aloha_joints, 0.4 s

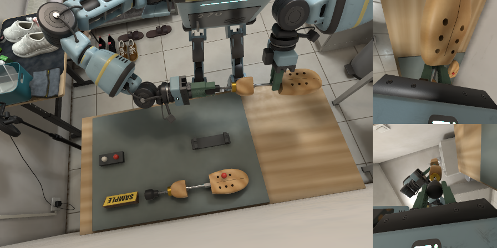R joints 146 50 -136 117 44 42 131, 453 -73 183, 0 100 0, -2 0 -100, 33. L joints 145 37 -94 128 -94 87 2, 455 120 181, 42 0 -91, 91 0 42, 15. Torso joints 333. Base. Camera 793 -101 787, -35 -8 -93, 4 99 -10
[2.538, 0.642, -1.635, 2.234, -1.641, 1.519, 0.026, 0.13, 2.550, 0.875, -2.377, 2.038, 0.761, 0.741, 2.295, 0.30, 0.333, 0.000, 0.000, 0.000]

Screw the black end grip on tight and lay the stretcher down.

[2.541, 0.643, -1.633, 2.235, -1.641, 1.522, 0.026, 0.00, 2.554, 0.880, -2.379, 2.039, 0.752, 0.739, 2.291, 0.44, 0.333, 0.000, 0.000, 0.000]
